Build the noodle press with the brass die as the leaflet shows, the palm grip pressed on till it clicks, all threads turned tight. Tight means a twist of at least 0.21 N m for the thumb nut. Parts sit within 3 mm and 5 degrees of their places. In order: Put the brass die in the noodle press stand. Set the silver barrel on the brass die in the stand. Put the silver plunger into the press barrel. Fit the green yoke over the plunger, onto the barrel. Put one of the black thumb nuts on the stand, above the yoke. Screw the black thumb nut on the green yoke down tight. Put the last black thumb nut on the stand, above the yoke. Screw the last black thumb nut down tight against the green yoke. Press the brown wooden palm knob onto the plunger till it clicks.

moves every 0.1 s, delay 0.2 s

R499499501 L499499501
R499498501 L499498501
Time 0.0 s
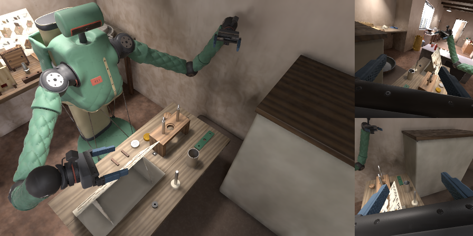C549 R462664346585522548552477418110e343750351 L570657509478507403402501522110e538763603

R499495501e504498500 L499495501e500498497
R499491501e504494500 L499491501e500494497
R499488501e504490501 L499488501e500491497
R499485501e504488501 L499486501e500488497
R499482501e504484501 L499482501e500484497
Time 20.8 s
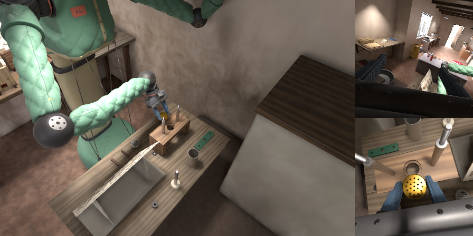C549 R496727447542584466436500423049e404650365 L571557509478507403402500522110e539662603

R502503497
hold
hold
hold
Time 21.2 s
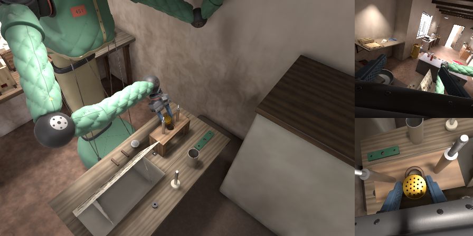C549 R500729444542584466436500423049e405649365 L571557509478507403402500522110e538662604

R504501496
R509504492
R511507490
R510508490
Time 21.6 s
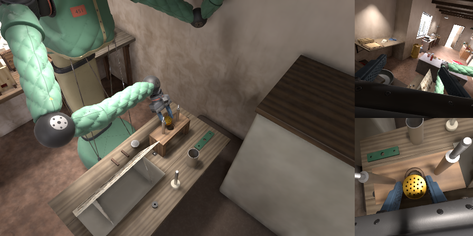C549 R501730443542584465436500423049e405650365 L571557509478507403402500522110e538662604

R506507493
R502505497
R499504500
R499504500
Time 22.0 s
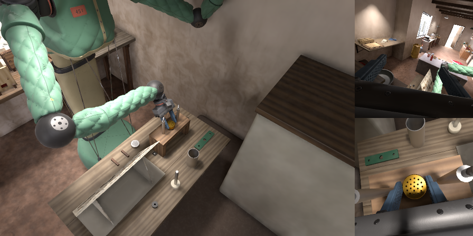C549 R505734440542584466436500423049e405651365 L571557509478507403402500522110e538662604

R499505500
R499505500e505501503
hold
hold
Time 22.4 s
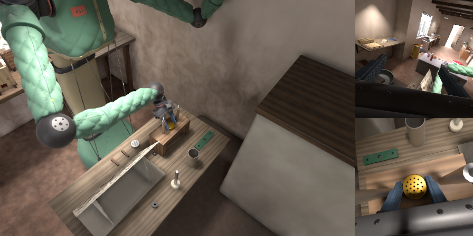C549 R505737440542584466436500423049e405652366 L571557509478507403402500522110e538662604

hold
R498499500500499500510
hold
hold
hold
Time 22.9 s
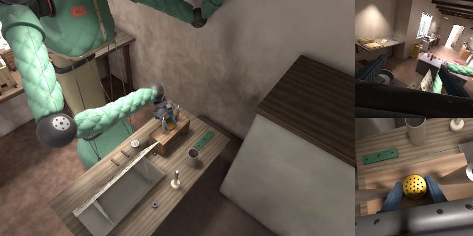C549 R505737440542584466437500423049e406652366 L571557509478507403402500522110e538662604

hold
hold
R495490502
R491479505
R487464509500500499503
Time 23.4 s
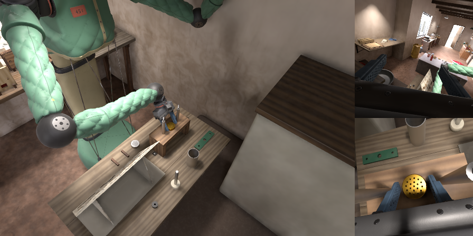C549 R505737440542584466437500423059e405652366 L571557509478507403402500522110e538662604

R483455511499499499504e502482494
R481448513499498499500e503476492
R482446511499498500503e503475492
R487450505500498500500e500477492
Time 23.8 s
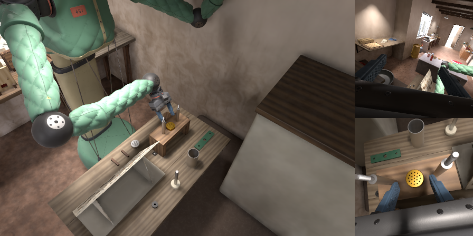C549 R500722444543583466438500422063e404647364 L571557509478507403402500522110e538662604

R495452495500498499503e497473490
R509462480499497499500
R520473469499497500503
R528486461500498500500e490482491
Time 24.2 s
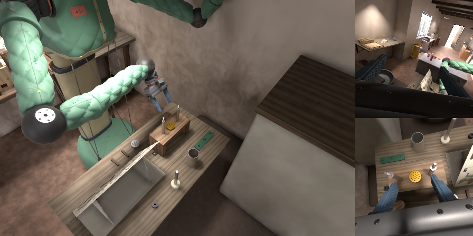C549 R496702444545583467440500420069e404636360 L571557509478507403402500522110e538663603

R532494457500498499500e491486493
R534504457500498499500e494494496
R534512459500498499505e497501499
R531523465499497499500e503507503
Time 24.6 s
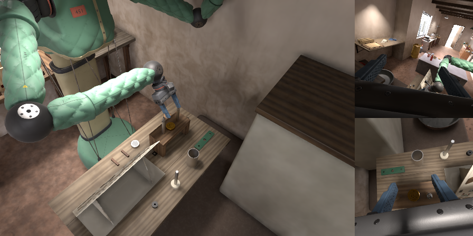C549 R508697428547582468443500418072e399628355 L571557509478507403402500522110e538663603

R529531470499497499500e507513506
R524541477e508521508
R520547482500498499504e510525511
R517550487499498498500e511526512
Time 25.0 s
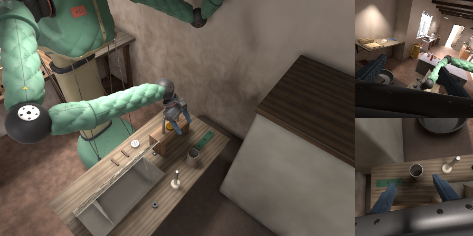C549 R522708413548582469446500416077e398629355 L571557509478507403402500522110e538663604

R516550489499498498500e513528514
R513545492500498499500e513526514
R510537493e511522513
R507526496e510516511
